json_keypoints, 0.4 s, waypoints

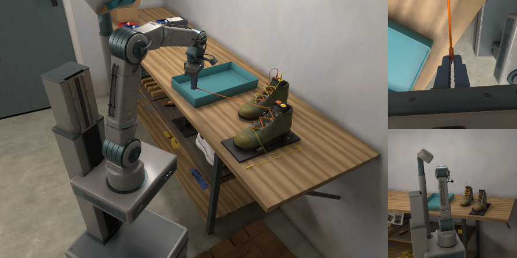R 126 430 161, 0 0 -100, 8 -100 0, 5. Base. Camera 645 -578 820, -35 70 -62, 88 48 4
{"arm": {"points": [126.9, 429.3, 281.0, 125.5, 442.4, 161.1, 127.5, 417.2, 161.0]}, "base": [0.0, 0.0, 0.000]}

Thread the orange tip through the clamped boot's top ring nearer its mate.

{"arm": {"points": [211.0, 403.3, 229.6, 205.6, 412.3, 109.7, 215.3, 394.8, 109.6]}, "base": [-0.1, 0.0, 0.001]}
